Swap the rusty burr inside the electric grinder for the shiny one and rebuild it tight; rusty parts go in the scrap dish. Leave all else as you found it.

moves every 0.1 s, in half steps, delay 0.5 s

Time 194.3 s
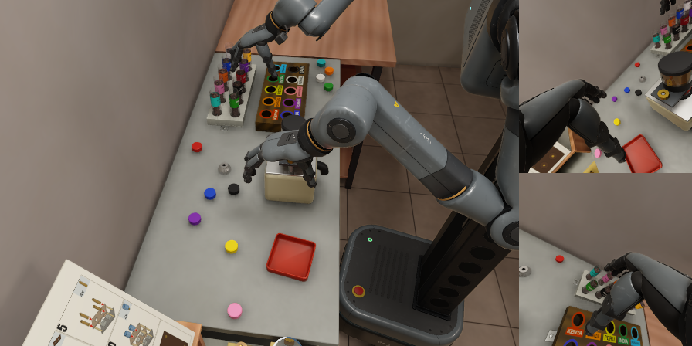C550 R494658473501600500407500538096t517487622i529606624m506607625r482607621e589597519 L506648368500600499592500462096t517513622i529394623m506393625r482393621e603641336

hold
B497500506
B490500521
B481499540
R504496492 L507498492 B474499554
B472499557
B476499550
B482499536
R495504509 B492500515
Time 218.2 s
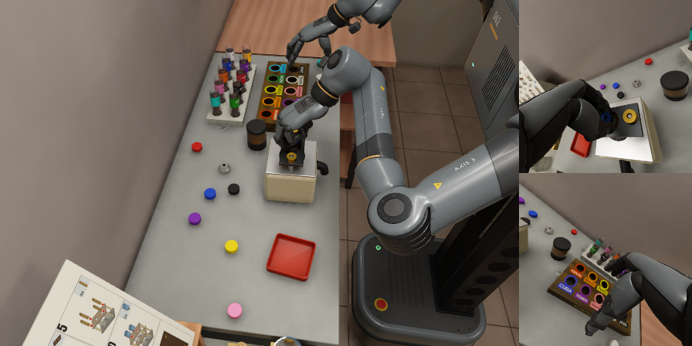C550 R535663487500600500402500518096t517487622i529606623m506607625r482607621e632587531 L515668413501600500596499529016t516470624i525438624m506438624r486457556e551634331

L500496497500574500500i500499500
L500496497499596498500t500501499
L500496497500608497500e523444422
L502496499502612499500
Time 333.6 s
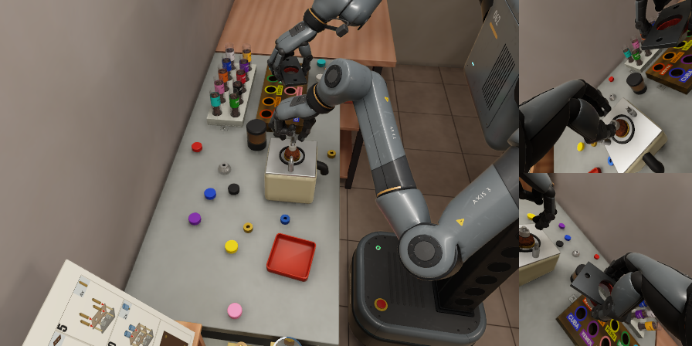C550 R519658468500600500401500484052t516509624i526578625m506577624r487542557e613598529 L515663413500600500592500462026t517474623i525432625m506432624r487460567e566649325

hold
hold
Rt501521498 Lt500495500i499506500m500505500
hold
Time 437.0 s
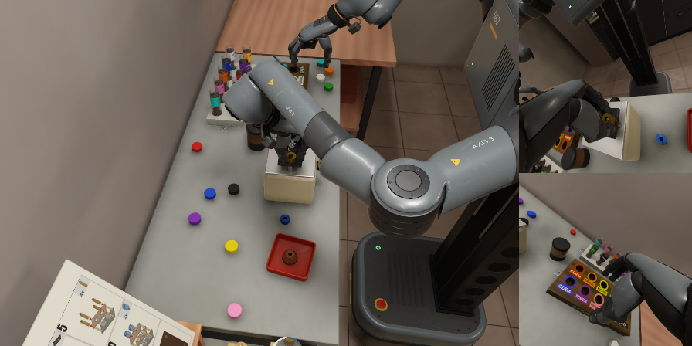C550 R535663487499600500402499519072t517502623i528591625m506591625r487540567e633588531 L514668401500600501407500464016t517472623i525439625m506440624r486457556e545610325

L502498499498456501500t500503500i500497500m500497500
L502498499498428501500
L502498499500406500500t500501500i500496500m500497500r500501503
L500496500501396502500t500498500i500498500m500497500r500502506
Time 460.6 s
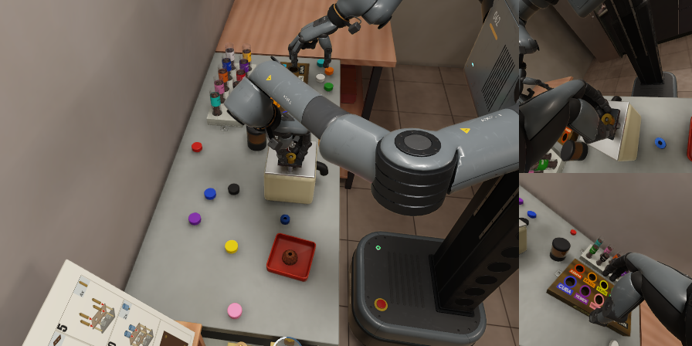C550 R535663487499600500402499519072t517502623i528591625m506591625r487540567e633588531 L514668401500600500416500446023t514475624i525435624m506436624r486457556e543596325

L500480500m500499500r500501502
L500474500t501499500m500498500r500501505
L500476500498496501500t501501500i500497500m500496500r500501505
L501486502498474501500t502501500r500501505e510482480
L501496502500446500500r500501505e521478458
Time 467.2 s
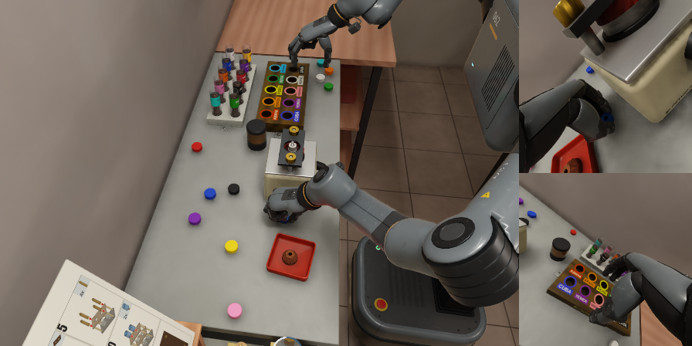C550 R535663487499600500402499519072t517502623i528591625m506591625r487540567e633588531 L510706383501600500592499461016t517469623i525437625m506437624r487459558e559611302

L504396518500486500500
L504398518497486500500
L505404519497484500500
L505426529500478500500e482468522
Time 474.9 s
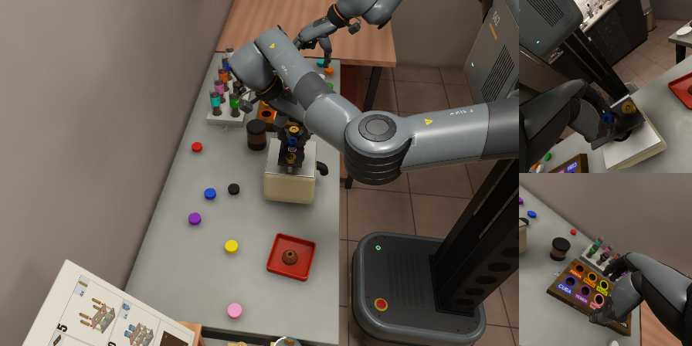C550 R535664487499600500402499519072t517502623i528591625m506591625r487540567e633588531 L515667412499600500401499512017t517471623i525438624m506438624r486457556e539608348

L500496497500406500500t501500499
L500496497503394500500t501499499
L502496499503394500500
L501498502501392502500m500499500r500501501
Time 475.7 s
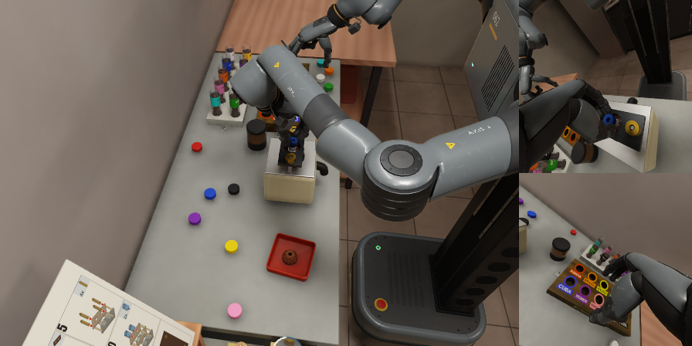C550 R535663487499600500402499519072t517502623i528591625m506591625r487540567e633588531 L516665412500600499425499434022t518474623i525435624m506436624r486457556e542606330

L500500500501418502500i500499501r500500504
L501500502501420502500
L501500502501416502500
L498500501501408502500e498538507
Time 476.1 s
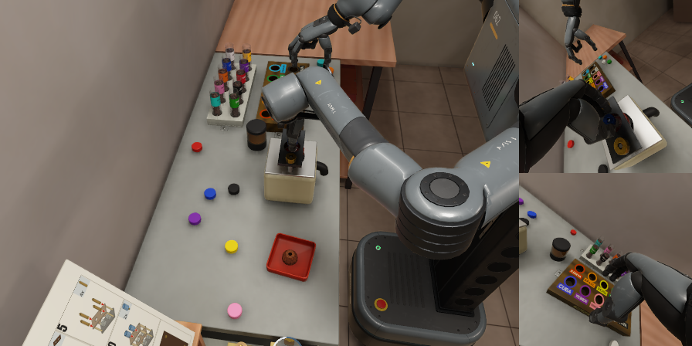C550 R535663487499600500402499519072t517502623i528591625m506591625r487540567e633588531 L515665413500600498491498400023t517474623i525434624m506434624r487459561e549602313

L498500501501400502500
L498498501500396503500
R500500500 L497500500500394503500e467542569
L497502500500392503500
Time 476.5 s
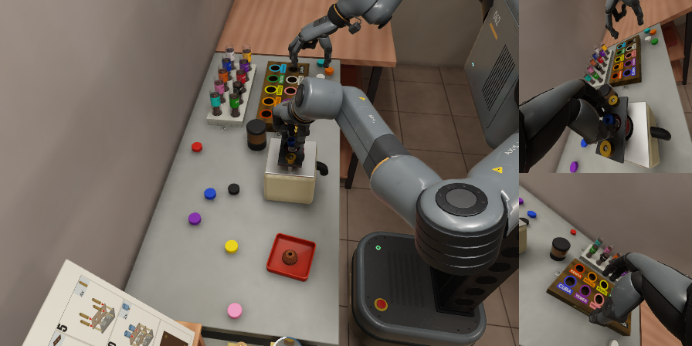C550 R535663487499600500402499519072t517502623i528591625m506591625r487540567e633588531 L515665413501600499549498413025t517474623i525433625m506433625r487460566e553601307

L499502498498406501500
R499500498 L502502499497428500500i500502500m500501500
L500506497497452500500t500496501i499507500m500505500e488516547
L500510497497472500500
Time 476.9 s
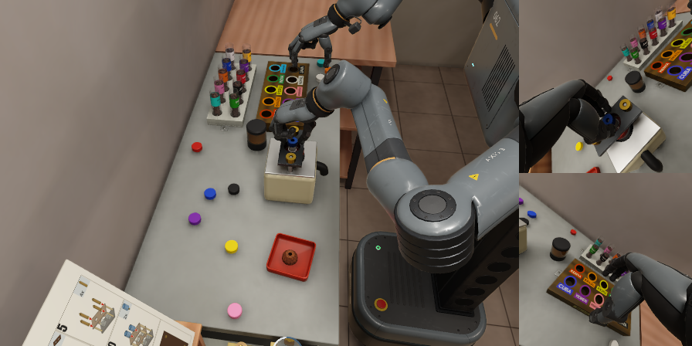C550 R535663487499600500402499519072t517502623i528591625m506591625r487540567e633588531 L515665413501600500595499469025t517474623i525433625m506433625r487460566e551610313

L500508500498488501500i499507500m500506500
Lt500501500i500502500m500506500
L502502499t501493498i500505498m500502499
Lt501486496i499507497m500504497r500500498
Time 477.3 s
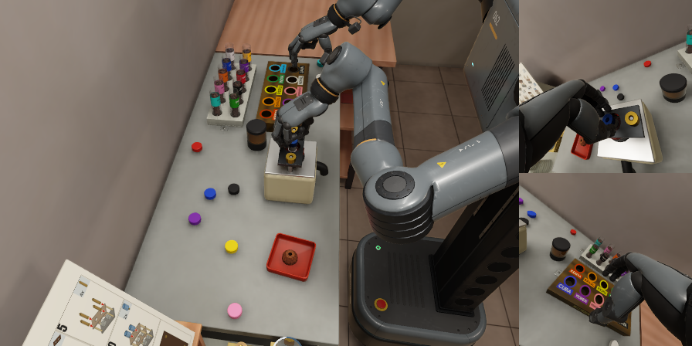C550 R535663487499600500402499519072t517502623i528591625m506591625r487540567e633588531 L515666413501600501595499531024t517474623i525434625m506433625r487460566e546618328

Lt502479494i499510496m500507496r500500497
L502502499499514498500t502479494
L500500500499536498500t502481494i499511497m500508497r500500497
L500502500500564500500r500500497
L500502500502590499500e523462422
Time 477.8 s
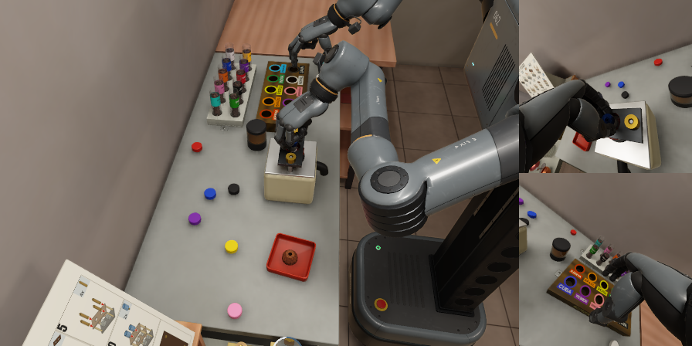C550 R535663487499600500402499519072t517502623i528591625m506591625r487540567e632588531 L515667412500600501592500540018t517473624i525439625m506438625r487460566e545619332

L500502500500604497500r500500497
R501500502 L501504502502612499500
R500500503 L501504502502612499500e530450438
L503504500500610497500r500499498
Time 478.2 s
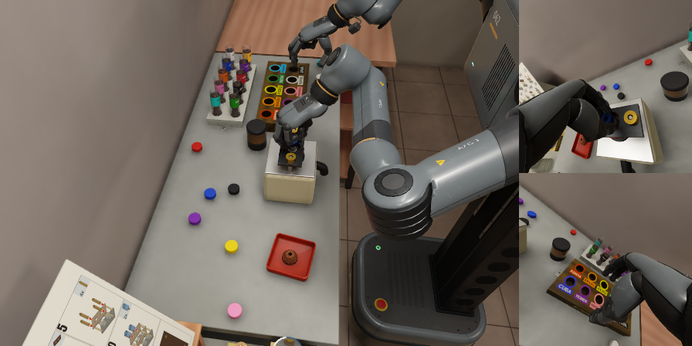C550 R535663487499600500402499519072t517502623i528591625m506591625r487540567e633588531 L515667413501600500598500522016t516471624i525439625m506438624r487459563e545618329

L503504500500602497500e501432489
L500504500502588499500
L500504500502578499500t503481494m500507497r500499498
L500504500500576497500
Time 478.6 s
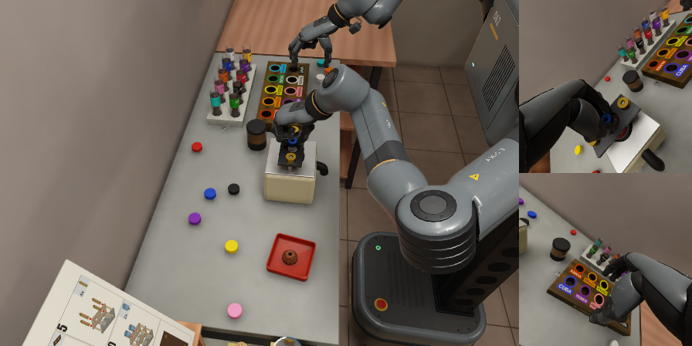C550 R535663487499600500402499519072t517502623i528591625m506591625r487540567e633588531 L515667413500600499585499447016t516471623i525439625m506438624r487459559e551610312

L500504500499578498500
L500504500499580498500e474516541
L500504500500592497500
R499500498 L502502499500604497500
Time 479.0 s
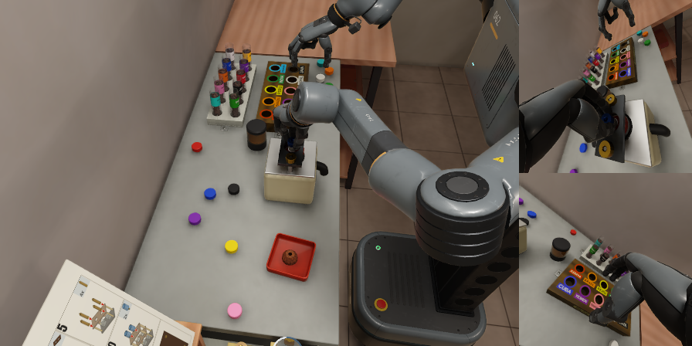C550 R535663487499600500402499519072t517502623i528591625m506591625r487540567e633588531 L516667413500600499529499404016t516472623i525440625m506439624r487458558e552597308

L502502499500610497500e464530587
L500502500498610497500
L500502500497610500500e472508601
L500502500499610498500t501484496i499509497m500505498
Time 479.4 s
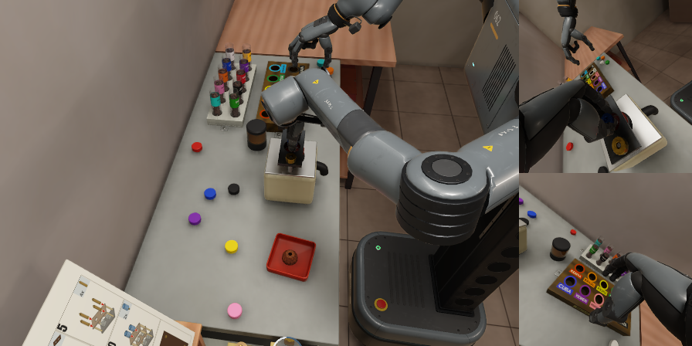C550 R535663487499600500402499519072t517502623i528591625m506591625r487540567e633588531 L516667413499600499471499404016t517471623i525439625m506439624r486458556e548596315

L500500500499590498500t500494499i500503499m500502499
L500500500497566500500t500501500i500499500m500499500
L500498500497538500500i500499500m500499500
L501496502t500502500i500498500m500498500
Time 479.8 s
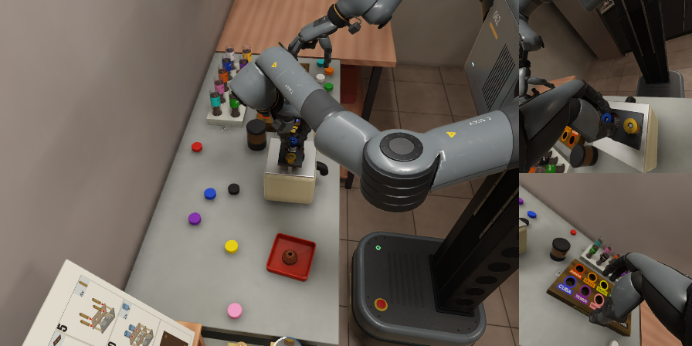C550 R535663487499600500402499519072t517502623i528591625m506591625r487540567e633588531 L516667412499600500411499454016t517471623i525439625m506439624r486458556e541602331

R500500500 L501496502500482500500t500502500i500498500m500498500e500492490
L502496499500456500500t500503500i500497500m500497500
L502496499500428500500
L503498500500404500500t500500499i500496500m500498500r500501503e513496422
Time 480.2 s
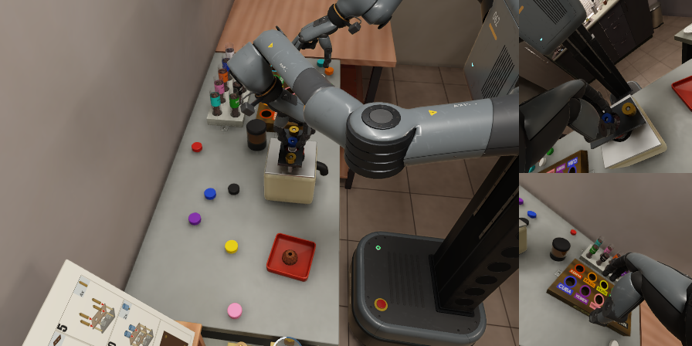C550 R535663487499600500402499519072t517502623i528591625m506591625r487540567e633588531 L516667412499600500401499512019t517473624i525438625m506438624r486458556e539603347

L500496500501394502500t500498500i500497499m500498500r500502506
L503496500501392502500r500503507e527484405
L501496502501390502500r500501506
L501498502501392502500r500500505e534464420
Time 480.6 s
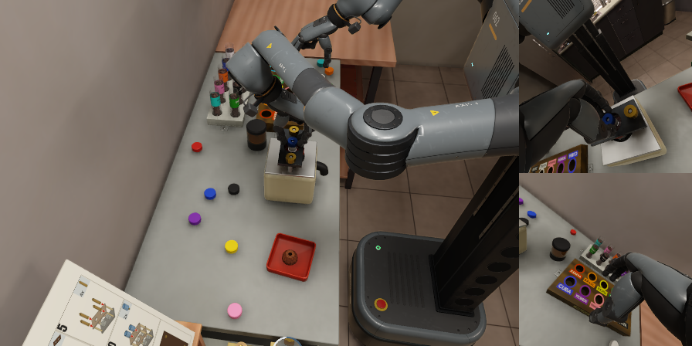C550 R535663487499600500402499519072t517502623i528591625m506591625r487540567e633588531 L516666412500600500400499492024t517476624i525435625m506435624r486458556e539602345

R501500502 L501500502503404500500i500501500
L500498503503416500500e525454460
L498500501501422502500
L498500501501428502500
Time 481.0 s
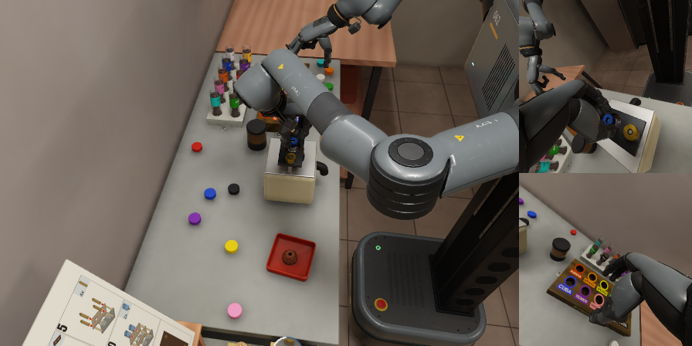C550 R535663487499600500402499519072t517502623i528591625m506591625r487540567e633588531 L516665412499600498435498424025t517474624i525432625m506433624r487460562e543600327

L501500502501432502500e512488486
L503498500501432502500
L501500502501422502500
L498500501501410502500
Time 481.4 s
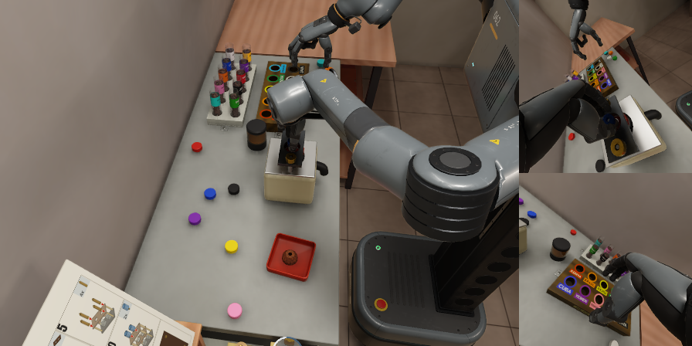C550 R535663487499600500402499519072t517502623i528591625m506591625r487540567e633588531 L515665413500600499499499400025t517474624i525433624m506433624r487460566e549592314

L498498501501402502500
L498498501501396502500e470536543
Re496496498 L497500502500392503500
L497500502500392503500
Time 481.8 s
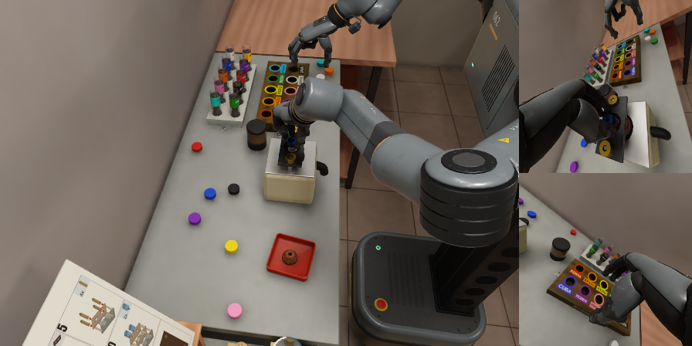C550 R535663487499600500402499519072t517502623i528591625m506591625r487540567e633588531 L516665413501600499549498413025t517474624i525433624m506433624r487460566e552589310

L498500501498406501500
L500504497497428500500t500499500
L500506497498452501500t500495500i500504500m500504500
L500510497498472501500
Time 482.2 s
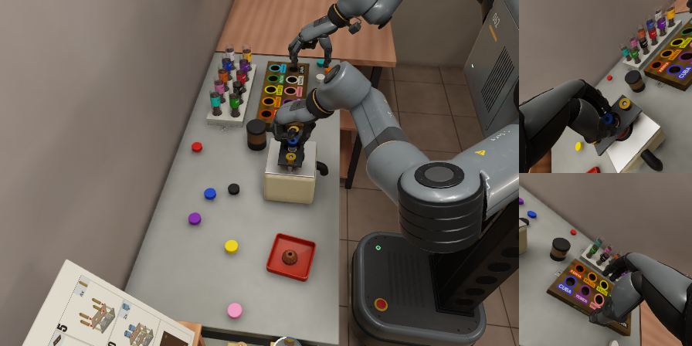C550 R535664487499600500402500519072t517502623i528591625m506591625r487540567e633588531 L515665413501600500595499469025t517474624i525433624m506433624r487460566e549598314

L500508497497486500500t500497500i500504500m500504500
Lt500500499i500505500m500504500
Li500499500m500504500
R499500498 Lt500494499i500501500m500501500
